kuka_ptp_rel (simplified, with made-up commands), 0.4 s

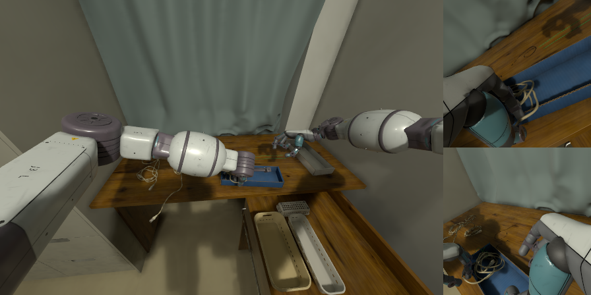R joints 117 51 -127 69 -8 53 143, 785 -305 289, -35 62 -71, 87 49 0, 38, tips 22 18 143, 22 98 145, 9 54 93. L joints 105 19 -110 103 44 -74 103, 692 -90 169, 1 -1 -100, -100 -9 -1, 10, tips 21 -42 153, 30 -72 155, 6 -72 154. Torso joints 520. Base. Head 0 36. Camera 174 0 750, 81 0 -58, 0 -100 0

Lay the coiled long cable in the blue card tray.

R: GRIP(37.6)
L: GRIP(0.0)
L: SET_thumb({thumb_x 0.2, thumb_y -5.0, thumb_z 0.1})
L: SET_index({index_x 0.0, index_y 5.6, index_z 0.2})
L: SET_middle({middle_x 0.0, middle_y 6.3, middle_z 0.2})
